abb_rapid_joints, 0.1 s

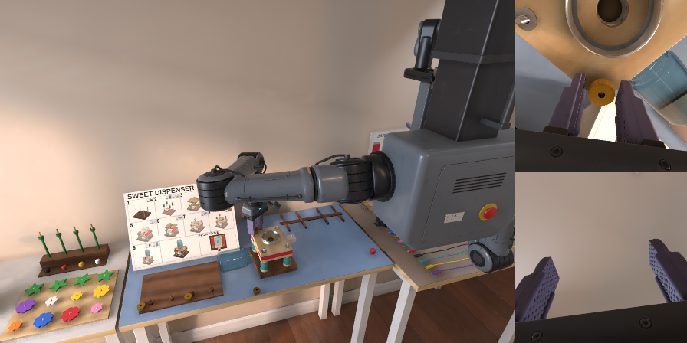R joints -10 6 1 138 -2 -20 -23, 513 -245 413, 95 6 31, 10 87 -49, 94. L joints 67 79 -79 115 -82 -9 163, 369 426 126, 0 1 -100, -62 78 0, 33. Torso joints 445. Base. Camera -555 608 845, 88 -19 -44, -22 -98 -2
T_ROB_R: MoveAbsJ [-9.8,6.2,0.9,138.3,-1.8,-20.4,-23.2], vmax, fine, tool0;
T_ROB_R: g_MoveTo 94.0;
T_ROB_L: MoveAbsJ [67.3,78.9,-78.7,114.5,-81.8,-8.8,163.3], vmax, fine, tool0;
T_ROB_L: g_MoveTo 33.1;
Set_torso [445.4];
Set_base [0.0,0.0,0.0];

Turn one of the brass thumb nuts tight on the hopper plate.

T_ROB_L: MoveAbsJ [67.2,79.0,-78.6,114.6,-81.8,-8.9,164.3], vmax, fine, tool0;
T_ROB_L: g_MoveTo 0.1;
Set_base [-0.1,0.0,0.0];
